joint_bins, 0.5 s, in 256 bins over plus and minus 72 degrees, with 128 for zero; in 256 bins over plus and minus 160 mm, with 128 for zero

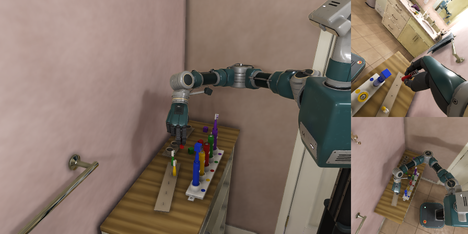R joints 66 60 -63 104 106 -72 -46, 488 -159 1110, 0 0 -100, 11 99 0, 5, tips 15 37 124, 24 58 125, 6 55 125, -10 42 56, -22 41 51. Torso joints 829. Base. Camera 490 792 1703, 2 -89 -46, -100 -3 1

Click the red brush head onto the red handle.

114 159 134 138 146 125 97 0 128 127 129 128 128 128 128 128 128 128 129 127 128 128 128 128 128 128 128
